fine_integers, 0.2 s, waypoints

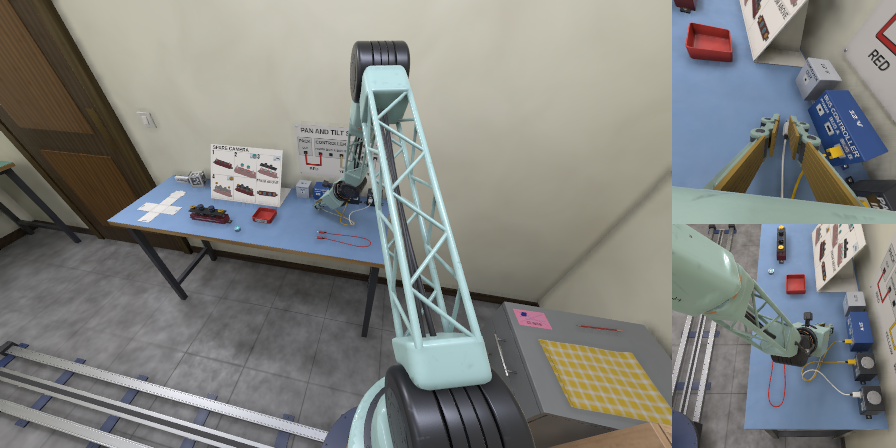R 968 -311 41, 72 14 -68, 38 -90 23, 19. Base. Camera 51 164 789, 64 -41 -65, -54 -84 0
96811,-31084,4100,27473,7034,12298,1886,0,0,0

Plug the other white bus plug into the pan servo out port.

96895,-31138,3600,26245,7313,12061,1891,20,2,1
